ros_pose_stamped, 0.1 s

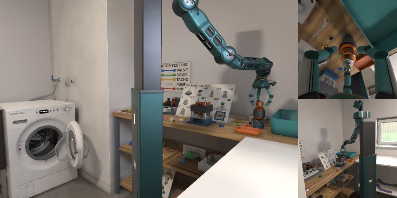R 621 51 156, 0 0 -100, -59 -81 -1, 61, tips 0 -39 153, 33 19 153, -34 20 153. Base. Camera -331 -888 296, 25 96 -10, 97 -25 0
pose: {position: {x: 0.6212, y: 0.0509, z: 0.1562}, orientation: {x: -0.951, y: 0.310, z: -0.001, w: 0.003}}
gripper: {position: 0.0614}
thumb: {thumb_x: 0.0000, thumb_y: -0.0393, thumb_z: 0.1526}
index: {index_x: 0.0335, index_y: 0.0193, index_z: 0.1528}
middle: {middle_x: -0.0338, middle_y: 0.0195, middle_z: 0.1527}
base: {forward: 0.0000, left: 0.0000, turn_left: 0.000}

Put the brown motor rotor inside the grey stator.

pose: {position: {x: 0.6212, y: 0.0507, z: 0.1566}, orientation: {x: -0.951, y: 0.310, z: -0.002, w: 0.003}}
gripper: {position: 0.0553}
thumb: {thumb_x: 0.0000, thumb_y: -0.0343, thumb_z: 0.1526}
index: {index_x: 0.0285, index_y: 0.0163, index_z: 0.1528}
middle: {middle_x: -0.0288, middle_y: 0.0165, middle_z: 0.1527}
